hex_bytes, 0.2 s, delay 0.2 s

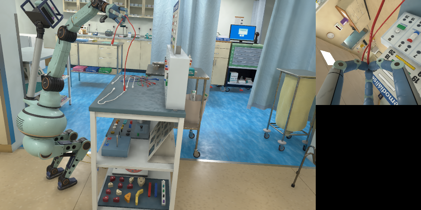R -190 -9 1458, 73 30 -61, 56 26 79, 1, tips 0 -7 132, 8 5 132, -7 6 132. Base. Camera 1336, 2 33 94, 100 -7 0

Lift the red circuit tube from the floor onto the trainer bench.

82479484B82781B7EEFFF800800800800800800800800800800800800
